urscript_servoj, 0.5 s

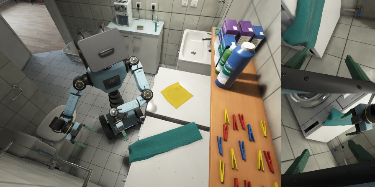R joints 29 42 13 118 80 -94 6, 458 -310 1069, 60 58 -55, -52 80 29, 100. L joints 71 -1 -86 91 0 -95 -8, 545 -85 972, 94 5 -34, 35 -6 94, 94. Torso joints 234. Camera 901 -129 1975, -53 26 -81, 47 88 -3
servoj([0.5123, 0.7275, 0.2356, 2.0576, 1.3916, -1.6365, 0.1104]) # right
rq_move(24) # right
servoj([1.2325, -0.0236, -1.4923, 1.5814, 0.0074, -1.6584, -0.1343]) # left
rq_move(37) # left
set_torso([0.234])

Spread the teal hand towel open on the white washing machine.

servoj([0.5444, 0.7633, 0.2259, 1.9688, 1.4988, -1.6748, -0.1788]) # right
servoj([1.1673, -0.2300, -1.5595, 1.3107, -0.0914, -1.6122, -0.0545]) # left
